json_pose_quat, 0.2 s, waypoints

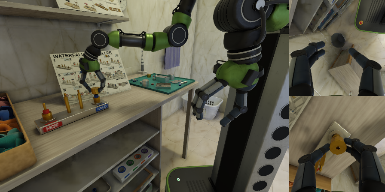R 609 -132 106, -5 0 -100, -100 4 5, 31, tips 0 -23 144, 12 25 146, -12 25 146. L 210 220 132, 37 0 -93, -93 0 -37, 60, tips 0 39 145, 12 -38 146, -12 -38 146. Base. Camera 393 521 314, -4 -93 -36, -100 5 -2
{"right": {"position": [0.609, -0.132, 0.106], "rotation": [0.019, 0.693, -0.720, -0.020], "gripper": 0.031, "thumb": [0.000, -0.023, 0.144], "index": [0.012, 0.025, 0.146], "middle": [-0.012, 0.025, 0.146]}, "left": {"position": [0.210, 0.220, 0.132], "rotation": [0.134, -0.693, 0.695, -0.136], "gripper": 0.060, "thumb": [0.000, 0.039, 0.145], "index": [0.012, -0.038, 0.146], "middle": [-0.012, -0.038, 0.146]}, "base": [0.000, 0.000, 0.000]}

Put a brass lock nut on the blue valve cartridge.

{"right": {"position": [0.609, -0.132, 0.093], "rotation": [0.019, 0.693, -0.720, -0.025], "gripper": 0.017, "thumb": [0.000, 0.000, 0.135], "index": [0.012, 0.004, 0.139], "middle": [-0.012, 0.003, 0.139]}, "left": {"position": [0.210, 0.220, 0.133], "index": [0.012, -0.039, 0.147], "middle": [-0.012, -0.039, 0.147]}}
